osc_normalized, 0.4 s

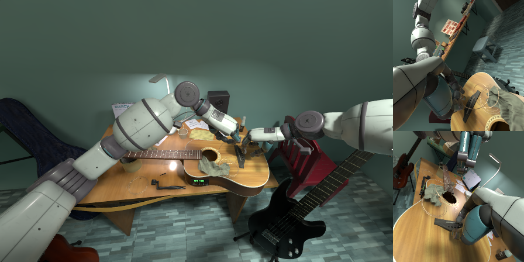R 638 -292 140, 11 18 -98, 49 84 21, 7, tips 22 39 153, 24 77 154, 8 54 93. L 627 -178 231, 17 -36 -92, 58 79 -20, 0, tips 24 -49 134, 28 -66 135, 9 -55 81. Base. Head -6 40. Camera 225 -9 637, 76 -8 -64, -10 -99 0

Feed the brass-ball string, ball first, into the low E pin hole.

[0.000, 0.000, 0.000, 0.000, 0.000, 0.000, 0.88, 0.000, 0.000, 0.000, 0.000, 0.000, 0.000, 0.000, 0.000, 0.000, 0.002, 0.001, 0.004, -0.022, -0.074, -0.023, 1.00, 0.000, 0.000, 0.000, 0.000, 0.000, 0.000, 0.000, 0.000, 0.000, 0.000, 0.000, 0.000, 0.000, 0.000]
